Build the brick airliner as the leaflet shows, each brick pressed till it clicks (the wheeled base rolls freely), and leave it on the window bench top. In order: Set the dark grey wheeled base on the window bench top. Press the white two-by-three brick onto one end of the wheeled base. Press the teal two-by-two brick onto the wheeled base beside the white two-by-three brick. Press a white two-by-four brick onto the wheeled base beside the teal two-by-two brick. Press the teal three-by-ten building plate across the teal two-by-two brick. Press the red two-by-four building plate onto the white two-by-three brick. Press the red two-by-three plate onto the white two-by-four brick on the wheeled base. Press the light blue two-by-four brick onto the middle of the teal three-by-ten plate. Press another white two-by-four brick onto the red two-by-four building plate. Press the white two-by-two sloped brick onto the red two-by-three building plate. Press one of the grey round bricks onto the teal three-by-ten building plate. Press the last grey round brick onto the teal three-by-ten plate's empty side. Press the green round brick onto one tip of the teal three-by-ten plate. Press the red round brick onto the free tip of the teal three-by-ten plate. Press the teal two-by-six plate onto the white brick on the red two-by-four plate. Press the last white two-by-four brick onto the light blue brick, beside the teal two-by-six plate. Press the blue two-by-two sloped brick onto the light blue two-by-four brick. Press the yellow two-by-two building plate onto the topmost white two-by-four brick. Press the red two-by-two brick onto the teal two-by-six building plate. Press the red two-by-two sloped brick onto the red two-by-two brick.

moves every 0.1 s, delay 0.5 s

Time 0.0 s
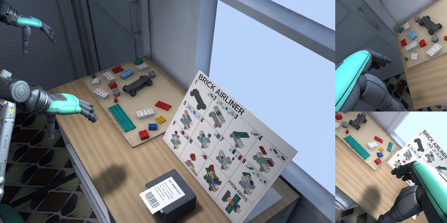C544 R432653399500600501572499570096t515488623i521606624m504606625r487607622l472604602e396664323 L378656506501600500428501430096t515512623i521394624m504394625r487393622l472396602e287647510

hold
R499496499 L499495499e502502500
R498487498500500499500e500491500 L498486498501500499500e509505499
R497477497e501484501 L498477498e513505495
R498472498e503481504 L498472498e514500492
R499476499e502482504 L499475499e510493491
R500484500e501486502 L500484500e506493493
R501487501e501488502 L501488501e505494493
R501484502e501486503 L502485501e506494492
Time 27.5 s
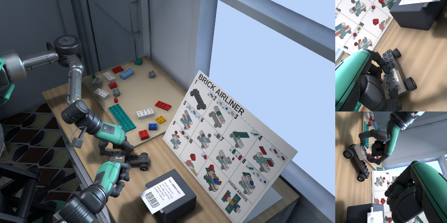C544 R470687378559571539481465592000t521544580i517548625m506544575r490540566l478539560e388682284 L458708415502600500400502496020t517477607i517429608m506455563r490457556l478459551e408658497

L499504500
L499508500
L500510500
L499513501
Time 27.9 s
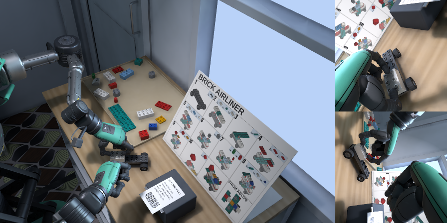C544 R470687378559571539481465592000t521544580i517548625m506544575r490540566l478539560e388682284 L458708415502600500400502496020t517477607i517429608m506455563r490457556l478459551e407658497

L499515501
L499516501
L499516500
L499514500
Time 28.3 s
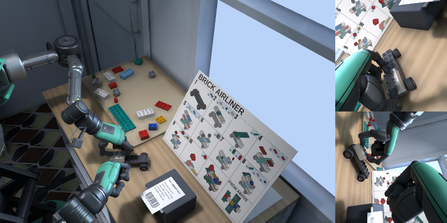C544 R470687378559571539481465592000t521544580i517548625m506544575r490540566l478539560e388682284 L457709415502600500400502496020t517477606i517429607m506455563r490457556l478459551e407658497

L499507500
L499501500
L499499500
hold
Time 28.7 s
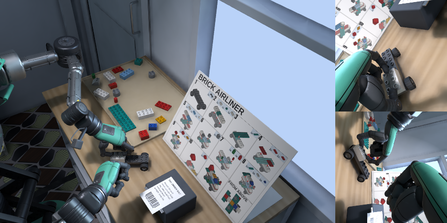C544 R470687378559571539481465592000t521544580i517548625m506544575r490540566l478539560e388682284 L458710415503600499400503496020t517477604i517428606m506455563r490457556l478459551e407659497

hold
hold
hold
hold
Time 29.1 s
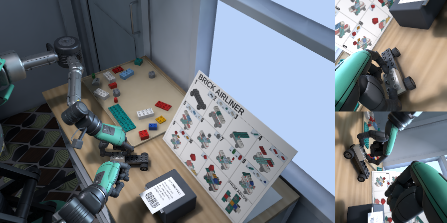C544 R470688378559571539481465592000t521544580i517548625m506544575r490540566l478539560e388682284 L458710415502600500400502496020t516477606i517429606m506455563r490457556l478459551e407659497

hold
hold
L500500500t502494498i501505498
Lt500499500i500501500
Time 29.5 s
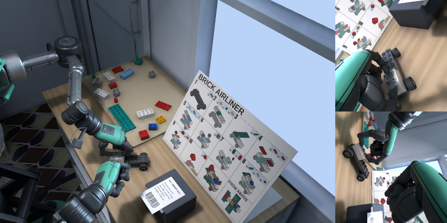C544 R470687378559571539481465592000t521544580i517548625m506544575r490540566l478539560e388682284 L457709415502600500400502496020t516477606i517430607m506455563r490457556l478459551e407659497

L500499500t500501500i500499500
L500497501t500502500i500498500
L500490505500499500500
L501483513500497500500m500500502r500501501l500501501
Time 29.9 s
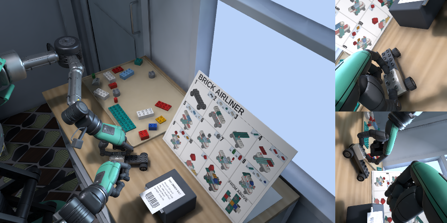C544 R470687378559571539481465592000t521544580i517548625m506544575r490540566l478539560e388682284 L457709415502600500400502496020t516477606i517430607m506455563r490457556l478459551e407659497

L501486531500493500500m500501506r500503503e485491519
L502494548500489500500i499499500r500502506l500501504e475493529
L503499560500487500500t501500500m500500506r500501504l500501504e468497532
L503499564500486500500m500500506r500500503l501501506e463499533
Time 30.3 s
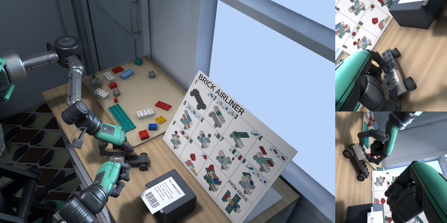C544 R470687378559571539481465592000t521544580i517548625m506544575r490540566l478539560e388682284 L457709415502600500400502497021t516478606i517429607m506455563r490457556l478459551e407659497

L503499565500486500500r500500502e462499529
L503500565500486501500r500500502l501501504e462499525
L503500565501486501500r500500502l500500502e464499521
L503499565501486500500m500500501r500500502e466499517
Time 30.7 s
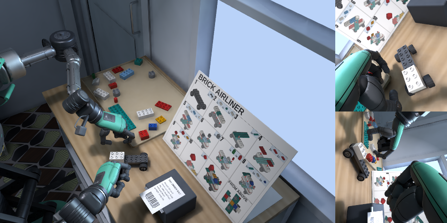C544 R470687378559571539481465592000t521544580i517548625m506544575r490540566l478539560e388682284 L458704431502600500401502485022t516479606i517427607m506457568r490460560l478460553e397656508

L503500565501485500500r500500502l500500501e468500514
L503499565500485500500r500500502e470499511
L503499565500486500500
L503500565500486500500
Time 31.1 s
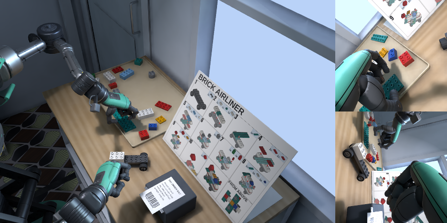C544 R470687378559571539481465592000t521544580i517548625m506544575r490540566l478539560e388682284 L459704458501600500406501465022t517479606i517427607m506456573r490460563l479461558e381655519

L503500565501486500500
L504500565501486500500
L503499565501485500500
L503499566500485500500
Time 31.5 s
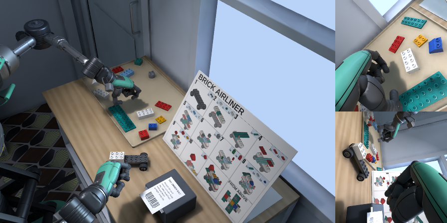C544 R471687378559571539481465592000t521544580i517548625m506544575r490540566l478539560e388682284 L460704482501600500414501448022t517479606i517427607m506457574r490460565l479461560e371655524

L503499565500486500500
L503500565501486500500
L503501565501486500500
L504501564501486500500e513499497
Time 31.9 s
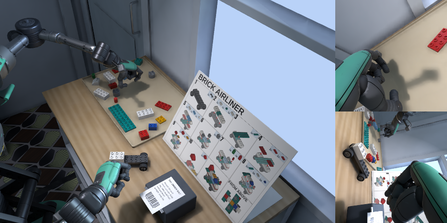C544 R470687378559571539481465592000t521544580i517548625m506544575r490540566l478539560e388682284 L462704514501600500429501430022t517479606i517427607m506457574r490460566l479461560e362655526

L504505560501487500500e517498496
L504510552501488499500
L502516536501491500500
L502517521501495500500
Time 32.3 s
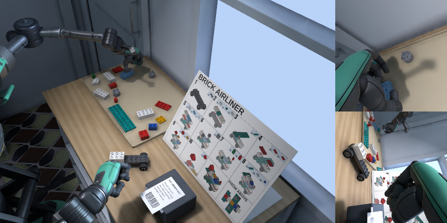C544 R470687378559571539481465592000t521544580i517548625m506544575r490540566l478539560e388682284 L462704541500600500445500417022t517479606i517427607m506457574r490460566l479461560e363656526

L501511508
L500504502
hold
hold
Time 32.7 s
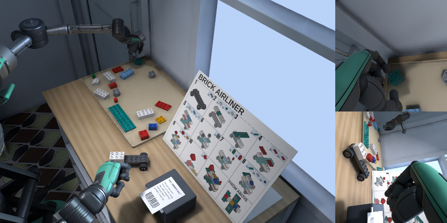C544 R470688378559571539481465592000t521544580i517548625m506544575r490540566l478539560e388682284 L463707565500600500461500408022t517479606i516427607m506457574r490460566l479461560e370656524

hold
hold
L500502499t501495500i501505500
L500505499
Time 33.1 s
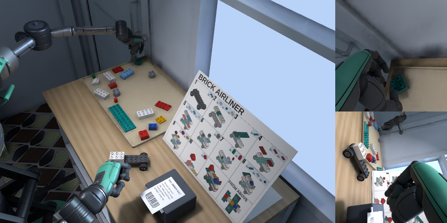C544 R470687378559571539481465592000t521544580i517548625m506544575r490540566l478539560e388682284 L464711569500600500463500407022t517479606i516427607m506457574r490460566l479461560e371657524

L500507499
L500507500t500498500i500504501
L500507500
L500507500499499499500t500499500i500503500
L500507500t500499500i500501500
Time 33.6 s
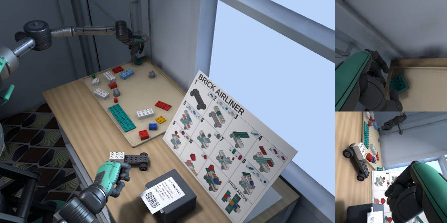C544 R470687378559571539481465592000t521544580i517548625m506544575r490540566l478539560e388682284 L464712569500600501463500407019t517477606i517429607m506457574r490460566l479461560e371657524

L499506500t500499499i501503498m500500499l500500499
L499504499t500499500i500501500m499500500l501500500
Lt500499500i500502500m499500500
Lt500496499i500504499m500500498r500500498l500499498
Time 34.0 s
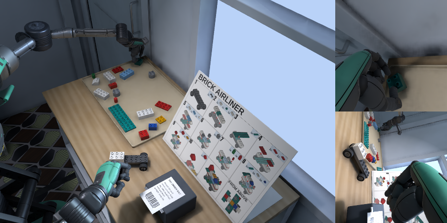C544 R470687378559571539481465592000t521544580i517548625m506544575r490540566l478539560e388682284 L464715568500600500463500407014t517474606i517434608m506457574r490460566l479461560e372658523

Lt501495499m501500497r500500497l500500497
Li501505499m501500497
Lt501493498i501507498m500500497r500500497l501500498
Lt501493497i502508497m500500497r500500497l501499498
